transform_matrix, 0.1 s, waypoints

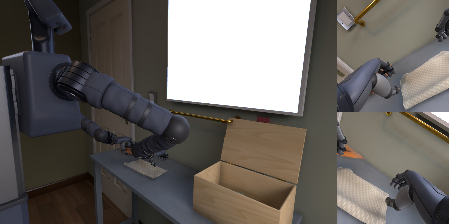R 515 -141 74, 44 15 -89, 89 6 45, 36, tips 15 22 124, 21 72 125, 4 72 125, -13 73 122, -28 75 109. L 507 72 76, 40 -13 -91, -91 7 -41, 35, tips 15 -22 124, 21 -72 125, 4 -72 125, -13 -73 121, -27 -74 109. Camera -224 -815 506, 77 62 -15, 63 -77 1
right matrix: -0.121 0.890 0.439 0.515 0.987 0.059 0.152 -0.141 0.109 0.451 -0.886 0.074; gripper: 0.036; thumb: 0.015 0.022 0.124; index: 0.021 0.072 0.125; middle: 0.004 0.072 0.125; ring: -0.013 0.073 0.122; little: -0.028 0.075 0.109
left matrix: -0.112 -0.909 0.402 0.507 -0.990 0.065 -0.129 0.072 0.091 -0.412 -0.907 0.076; gripper: 0.035; thumb: 0.015 -0.022 0.124; index: 0.021 -0.072 0.125; middle: 0.004 -0.072 0.125; ring: -0.013 -0.073 0.121; little: -0.027 -0.074 0.109

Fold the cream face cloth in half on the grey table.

right matrix: -0.206 0.901 0.382 0.513 0.973 0.148 0.175 -0.140 0.101 0.408 -0.908 0.087; gripper: 0.042; thumb: 0.015 0.018 0.124; index: 0.021 0.076 0.125; middle: 0.004 0.076 0.125; ring: -0.013 0.076 0.122; little: -0.028 0.078 0.109
left matrix: -0.112 -0.928 0.354 0.508 -0.991 0.079 -0.108 0.084 0.072 -0.363 -0.929 0.091; gripper: 0.042; thumb: 0.015 -0.019 0.124; index: 0.021 -0.074 0.125; middle: 0.004 -0.075 0.125; ring: -0.013 -0.075 0.121; little: -0.027 -0.077 0.109
